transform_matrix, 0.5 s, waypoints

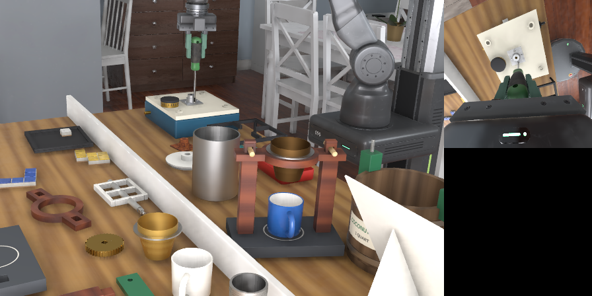R 442 -356 1010, 1 0 -100, -96 26 -1, 33. Base. Camera 1314 1323 1403, -47 -81 -34, -87 49 4
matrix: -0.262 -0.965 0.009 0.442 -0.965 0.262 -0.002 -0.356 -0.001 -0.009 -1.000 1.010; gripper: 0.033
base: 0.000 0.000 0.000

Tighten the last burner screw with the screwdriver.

matrix: -0.271 -0.963 0.000 0.443 -0.963 0.271 -0.005 -0.355 0.005 -0.001 -1.000 1.007; gripper: 0.000
